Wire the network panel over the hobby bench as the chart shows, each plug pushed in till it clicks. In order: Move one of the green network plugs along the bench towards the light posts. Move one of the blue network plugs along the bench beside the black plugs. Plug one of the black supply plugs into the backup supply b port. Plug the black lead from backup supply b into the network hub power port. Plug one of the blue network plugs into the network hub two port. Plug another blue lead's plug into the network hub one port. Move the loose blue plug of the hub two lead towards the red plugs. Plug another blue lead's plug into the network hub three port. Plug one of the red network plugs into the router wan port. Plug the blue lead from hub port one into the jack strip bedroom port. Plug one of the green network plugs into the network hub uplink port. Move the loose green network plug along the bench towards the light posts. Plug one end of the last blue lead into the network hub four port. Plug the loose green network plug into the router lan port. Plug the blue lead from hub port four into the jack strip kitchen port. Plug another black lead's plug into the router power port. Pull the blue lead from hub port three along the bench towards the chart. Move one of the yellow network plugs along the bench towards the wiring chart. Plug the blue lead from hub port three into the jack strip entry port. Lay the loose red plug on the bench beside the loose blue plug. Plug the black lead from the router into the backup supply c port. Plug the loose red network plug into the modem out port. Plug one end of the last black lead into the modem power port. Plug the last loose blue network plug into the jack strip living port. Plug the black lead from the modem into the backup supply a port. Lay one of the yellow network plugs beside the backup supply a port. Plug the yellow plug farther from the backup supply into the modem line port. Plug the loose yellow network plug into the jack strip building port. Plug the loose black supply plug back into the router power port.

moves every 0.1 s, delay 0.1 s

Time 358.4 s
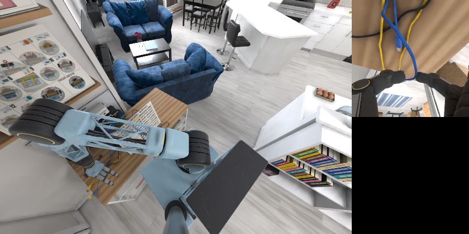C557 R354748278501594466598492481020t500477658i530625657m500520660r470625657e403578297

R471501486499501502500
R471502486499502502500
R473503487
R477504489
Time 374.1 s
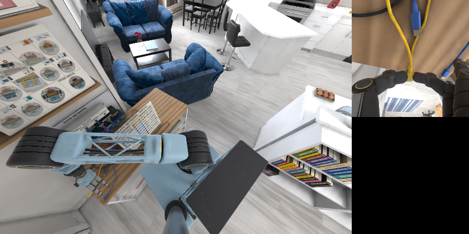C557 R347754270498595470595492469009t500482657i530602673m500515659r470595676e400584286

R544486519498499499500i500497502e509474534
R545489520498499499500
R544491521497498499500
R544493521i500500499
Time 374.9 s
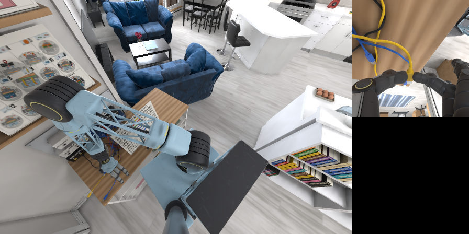C557 R385747288500593464596489473009t500482657i530599674m500515659r470594676e410570322

R541502526497500499500e516501552
R541504527497500499500e517506550
R540507528497500499500e518509549
R531513524e515516544
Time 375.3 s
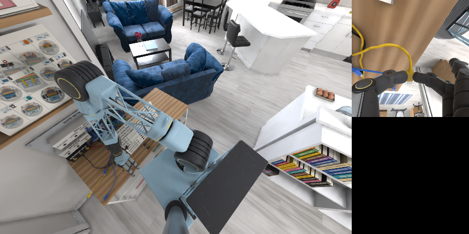C557 R403749299501592461596488474009t500482657i530596676m500515659r470594676e418572345

R514523509500500500500
R496530494502500501500
R482527481504499501500
R478521478505499501500
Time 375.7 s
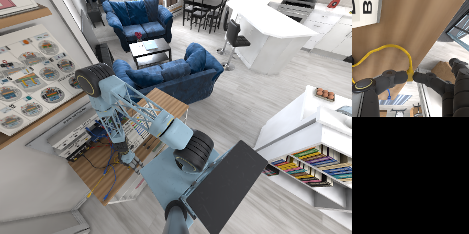C557 R404760298501593463596489474009t500482657i530596676m500515659r470594676e416584351

R481516480505499501500
R486513486503500501500
R492509492502500501500
R496506497501500501500
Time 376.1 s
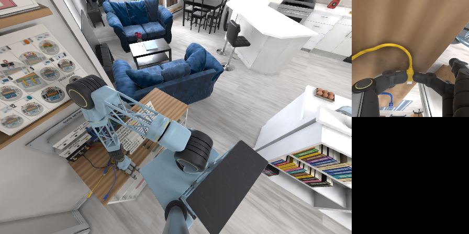C557 R397766292500595467596491474009t500482657i530595676m500515659r470594676e410589342

R498503498
hold
hold
R501499500t500506497i500499500m500492496
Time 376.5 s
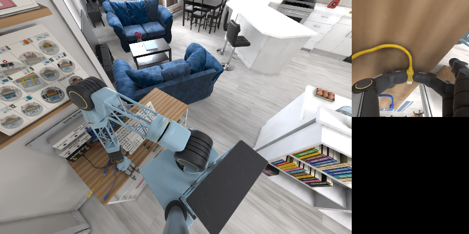C557 R397767292499595468596492474009t500482657i530595676m500515659r470594676e409590342

Rt500502499m500496499
Rt500499500i500501500m500499500
R500500500i500501500m500500499
Rt500499500m500501499
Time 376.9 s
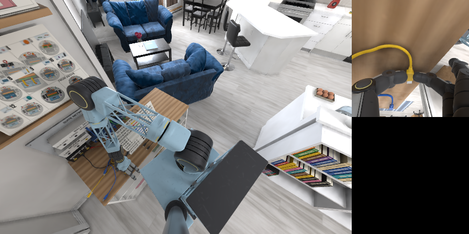C557 R397766292499595468596492474011t500481658i530596676m500516660r470594676e410590343

hold
Rt500497500m500502500
Rt500495500m500504500
hold
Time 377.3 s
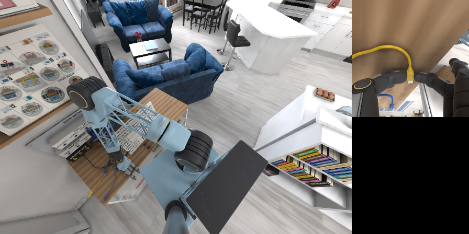C557 R397766292499595468596492474014t500480658i530596676m500518660r470594676e409590343

Rt500498500m500502500
Ri500507497r500507497
Ri500508496r500509496
hold
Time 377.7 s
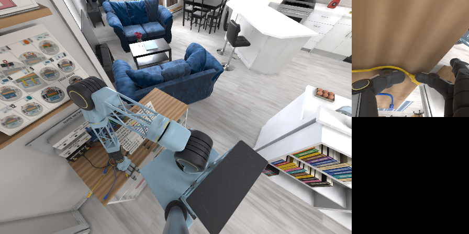C557 R397766292499595468596492474020t500477658i530601674m500520660r470600674e410590343

hold
R500496500r500501499
R499491499
R496483495500500499500
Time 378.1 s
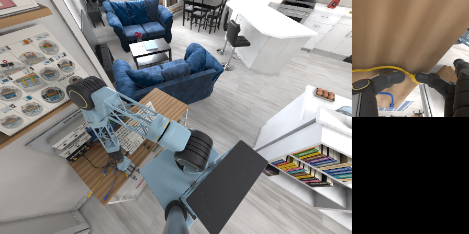C557 R397765292499595468596492474020t500477658i530604672m500520660r470603672e410588342

R492477489500501499500
R485474479501502499500i500509494r500509495
R480475470502503499500i500513491r500515491
R475480463502504499500i500514490r500516489
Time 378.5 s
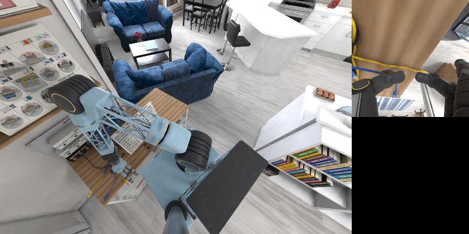C557 R390754283500595468595491471020t500477658i530610668m500520660r470611668e407576323

R473487460501505499500i500512490m500501500r500512491e493487442
R472493460501505500500i500509493r500508493
R473497460501504500500i500506495
R475502461501504500500
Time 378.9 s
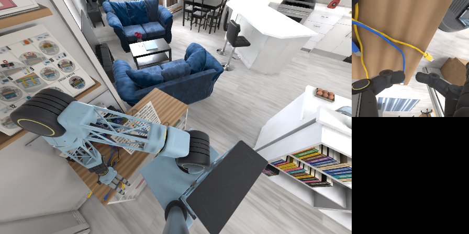C557 R379751266499595470593490465021t500477658i530624658m500521660r470623658e405572298

R477506464501504500500i500501499
R481507472501504500500r500501499
R486507479500504501500
R491506485
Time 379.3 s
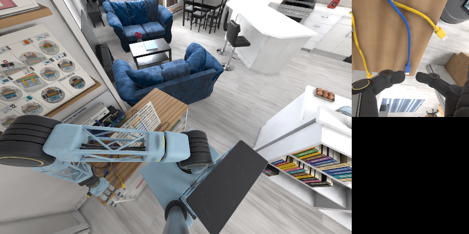C557 R370753253497596471591490459021t500477658i530625657m500521660r470624657e403576282

R495504492500501501500
R497501497
hold
hold
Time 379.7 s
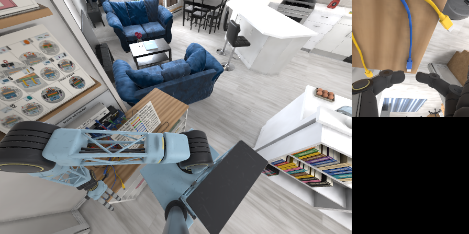C557 R368755251496596471590491458021t500477658i530625657m500521660r470624657e403578280

hold
hold
R502505500498500501500
R503510501495500502500m500499500
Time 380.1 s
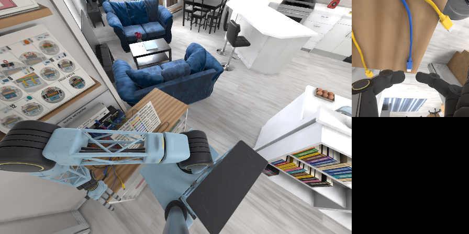C557 R369755251496595470590491458021t500477658i530625657m500521660r470624657e402579284

R503513502494500503500
R502514502493501503500e494526566
R502515500494501503500e496531563
R501516500495500503500
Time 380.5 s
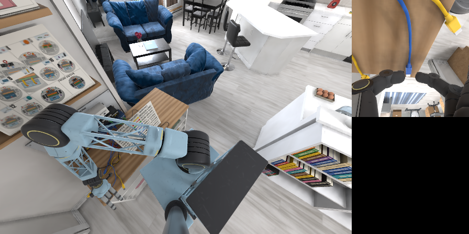C557 R370762251492592462590491458020t500477658i530625657m500520660r470624657e400589308

R501514500
R501511500
R500506499
R500505500
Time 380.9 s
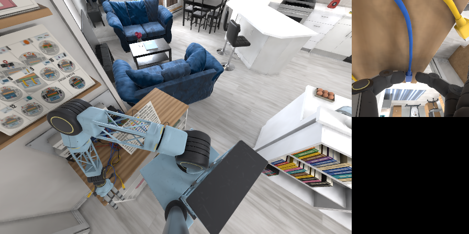C557 R370767251490591460591492459020t500477658i530625657m500520660r470624657e399597318

R500503501
Rt500500501
R501502501
hold
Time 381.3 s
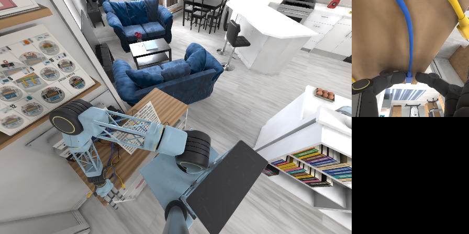C557 R370767251490591460591492459019t500478657i530625657m500520660r470624657e399598319

Rt500499502
Rt500502501m500497500
Rt500504501m500495500
R502502502
Rt500503501m500495500
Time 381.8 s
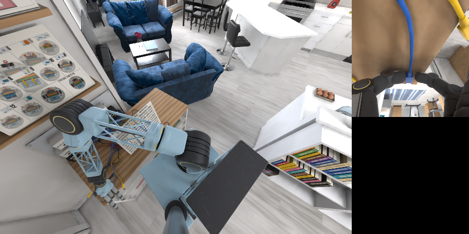C557 R369767251490591460591492459014t500480657i530625657m500517660r470624657e399598319

Rt500503501m500495500
Rm500495500
Rt500500499i500499501m500496498r500499501
Rt500506496i500494505m500487492r500494505
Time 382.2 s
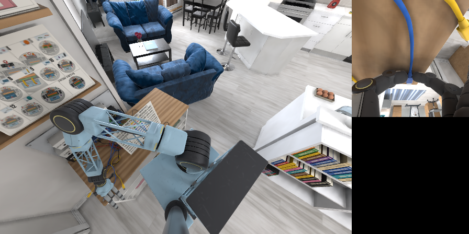C557 R370767251490591460591492459008t500482657i530625657m500514661r470624657e399598319

Rt500512492i500493506m500479485r500493506
Rt500515492i500492506m500477484r500492506
R501501500t500516491i500492506m500475483r500492506
R501502500i500492506r500492506
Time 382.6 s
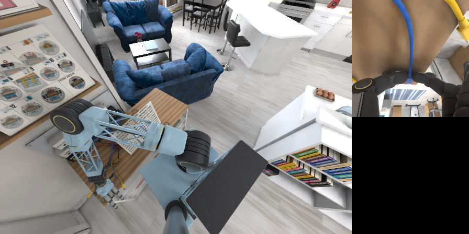C557 R370767251490591460591492459008t500482657i530616664m500513660r470616664e399598319

R501501500t500516491i500492505r500492505
R501499500i500492505m500474483r500492505
R501495500i500492505r500492505
R501489500i500492505m500476484r500492505
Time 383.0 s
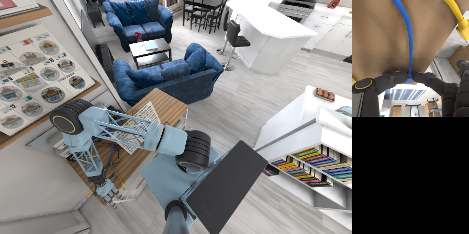C557 R370766251490591460591492459007t500482658i530606670m500513660r470606670e400597319

R501483500t500512493i500492505m500481488r500492505
R501480500t500509495i500491504m500486492r500491504
R500482500t500508496m500488493
R500490500
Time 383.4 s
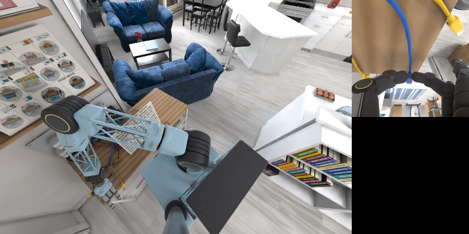C557 R370759251490591460591492459007t500482658i530597676m500513660r470597676e401591316

Ri500498501r500498501
R500500500
hold
Rt500508495i500513493r500513493
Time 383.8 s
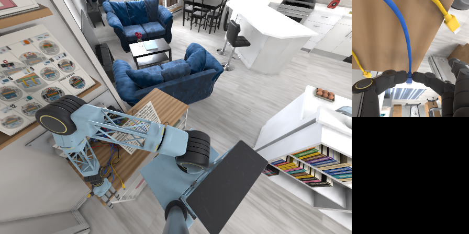C557 R370758251490591460591491459007t500482658i530594677m500513660r470594677e401587314

Ri500516491r500516491
Ri500516491r500516491
Ri500515490r500515490
Ri500514489r500514490
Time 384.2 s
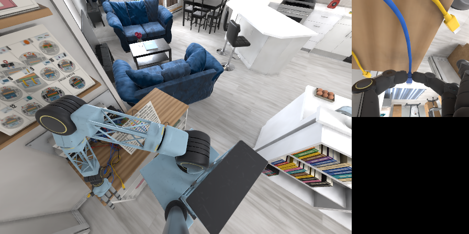C557 R370758251490591460591491459007t500482658i530612667m500513660r470612667e401587314

Ri500512490r500512491
Ri500508494r500509493
Ri500503498r500506495
hold
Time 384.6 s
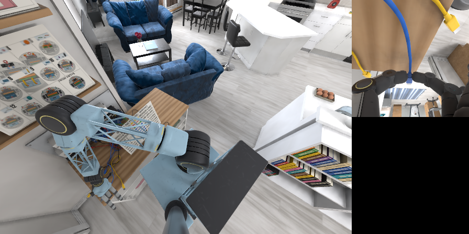C557 R370758251490591460591491459007t500482658i530624658m500513660r470626656e401587314

hold
R500495502500501500500
R499489505500502500500
R497479510501503500500
R497471514502505500500
